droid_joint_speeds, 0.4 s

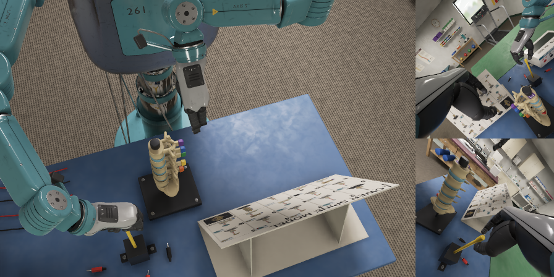R joints 93 30 -106 48 140 -62 -77, 593 -203 229, 1 4 -100, 18 98 4, 15, tips 15 26 125, 15 67 125, 6 44 74. L joints 97 14 -80 108 57 -99 89, 459 -9 370, 4 -3 -100, -100 0 -4, 24, tips 15 -20 125, 15 -74 125, 6 -45 73. Torso joints 392. Base. Camera 921 -143 1151, -45 17 -87, 32 95 1

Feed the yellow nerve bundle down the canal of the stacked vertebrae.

[0.00, 0.00, 0.00, 0.00, 0.00, 0.00, 0.00, 0.85, 0.000, 0.000, 0.000, 0.000, 0.000, 0.000, 0.000, 0.000, 0.000, -0.03, 0.57, 0.16, 0.23, 0.15, 0.07, -0.34, 0.76, 0.000, 0.000, 0.000, 0.000, 0.000, 0.000, -0.001, 0.003, 0.003, 0.000, 0.000, 0.000, 0.000]
